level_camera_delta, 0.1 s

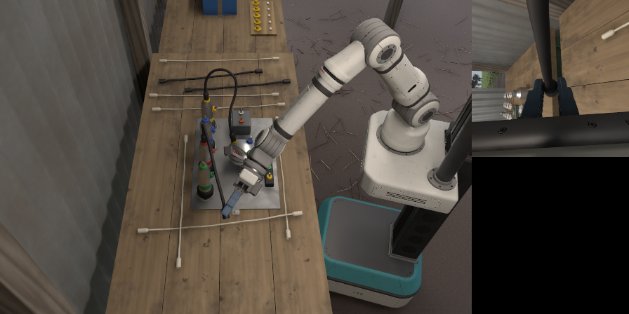R -25 989 617, -54 43 -72, -4 84 53, 17. Base. Camera 2057, 0 77 63, 100 0 0

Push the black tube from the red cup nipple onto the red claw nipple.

R516484536511493501483 B500500500
